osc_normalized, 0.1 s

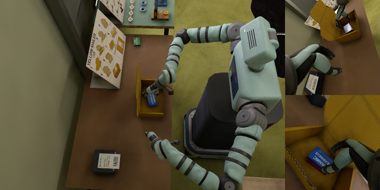R 512 5 890, 1 0 -100, 97 25 1, 62, tips 13 2 105, 18 77 105, 3 76 105. L 491 296 973, 0 0 -100, -63 78 0, 40, tips 13 -13 104, 18 -66 105, 4 -66 105. Base. Camera 478 605 2183, 6 -42 -90, -100 -6 -4

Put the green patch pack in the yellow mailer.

[-0.024, -0.091, 0.091, 0.000, 0.000, 0.000, -0.53, 0.000, 0.000, 0.000, 0.000, 0.000, 0.000, 0.000, 0.000, 0.000, 0.000, 0.000, 0.000, 0.000, 0.000, 0.000, 0.01, 0.000, 0.000, 0.000, 0.000, 0.000, 0.000, 0.000, 0.000, 0.000, 0.000, 0.000, 0.000]
